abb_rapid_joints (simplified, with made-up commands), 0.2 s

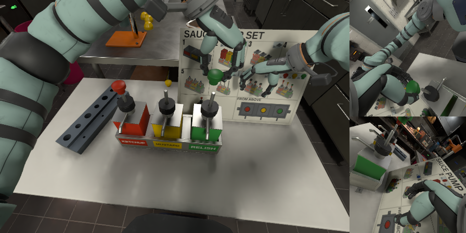R joints 67 67 -34 103 120 -87 12, 539 -197 168, 0 1 -100, 49 87 0, 50, tips 12 8 104, 20 70 105, 5 70 105. L joints 103 36 -48 88 142 -100 7, 450 -53 290, 0 1 -100, 24 97 1, 26, tips 13 -19 104, 20 -58 105, 5 -56 105. Torso joints 173. Base. Head 6 41. Camera 189 6 479, 59 8 -80, 10 -100 -2
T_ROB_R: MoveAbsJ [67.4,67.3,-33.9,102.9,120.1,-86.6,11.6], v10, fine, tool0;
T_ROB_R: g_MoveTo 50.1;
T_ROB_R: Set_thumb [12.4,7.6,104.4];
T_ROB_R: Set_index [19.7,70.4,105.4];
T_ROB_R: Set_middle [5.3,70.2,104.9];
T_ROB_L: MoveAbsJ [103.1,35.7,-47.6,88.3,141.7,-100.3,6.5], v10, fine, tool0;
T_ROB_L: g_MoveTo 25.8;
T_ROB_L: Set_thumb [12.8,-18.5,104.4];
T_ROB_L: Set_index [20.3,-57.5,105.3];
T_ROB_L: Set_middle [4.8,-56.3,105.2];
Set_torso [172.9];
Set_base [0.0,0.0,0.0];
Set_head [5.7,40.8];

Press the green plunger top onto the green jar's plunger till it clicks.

T_ROB_R: MoveAbsJ [67.5,67.3,-33.9,102.8,120.1,-86.6,11.6], v10, fine, tool0;
T_ROB_R: g_MoveTo 50.0;
T_ROB_R: Set_thumb [12.6,7.0,104.4];
T_ROB_R: Set_index [19.6,70.3,105.3];
T_ROB_R: Set_middle [5.2,70.0,105.0];
T_ROB_L: MoveAbsJ [101.8,34.9,-47.6,90.2,140.0,-98.8,6.3], v80, fine, tool0;
T_ROB_L: g_MoveTo 11.0;
T_ROB_L: Set_thumb [14.4,-34.5,100.6];
T_ROB_L: Set_index [19.1,-48.8,103.2];
T_ROB_L: Set_middle [4.6,-49.3,102.9];
Set_base [0.0,0.1,0.0];
Set_head [5.7,40.9];
